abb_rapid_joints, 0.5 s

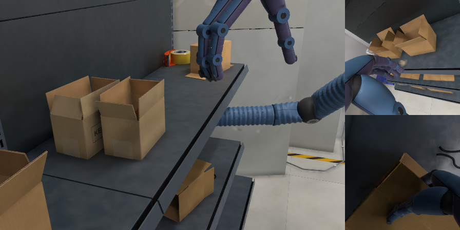R joints 1 44 22 76 69 -70 124, 604 -801 494, 83 40 -38, -34 -16 -93, 0, tips 15 26 145, 22 40 142, 5 42 140, -11 42 138. L joints 87 5 -37 86 30 -116 42, 827 -33 1138, 0 0 -100, -100 0 0, 116, tips 15 27 139, 23 -111 142, 6 -111 142, -11 -111 137. Torso joints 242. Camera 1108 326 1248, -37 -84 -39, -91 41 -2
T_ROB_R: MoveAbsJ [1.5,44.4,22.3,75.6,68.7,-70.1,123.6], vmax, fine, tool0;
T_ROB_R: g_MoveTo 0.3;
T_ROB_R: Set_thumb [15.3,25.5,145.1];
T_ROB_R: Set_index [22.3,39.7,141.5];
T_ROB_R: Set_middle [5.0,41.8,140.2];
T_ROB_R: Set_ring [-10.8,42.4,137.6];
T_ROB_L: MoveAbsJ [86.8,4.8,-37.4,85.7,30.3,-115.6,41.7], vmax, fine, tool0;
T_ROB_L: g_MoveTo 116.2;
T_ROB_L: Set_thumb [15.1,26.8,138.8];
T_ROB_L: Set_index [23.1,-110.9,142.1];
T_ROB_L: Set_middle [6.0,-110.8,142.1];
T_ROB_L: Set_ring [-10.6,-111.5,137.5];
Set_torso [242.2];

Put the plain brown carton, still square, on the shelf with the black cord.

T_ROB_R: MoveAbsJ [2.1,44.2,22.0,74.5,68.8,-69.8,122.8], vmax, fine, tool0;
T_ROB_R: g_MoveTo 0.0;
T_ROB_R: Set_thumb [20.0,56.4,141.7];
T_ROB_R: Set_index [15.5,19.8,128.9];
T_ROB_R: Set_middle [5.0,37.2,136.9];
T_ROB_R: Set_ring [-9.6,36.8,134.6];
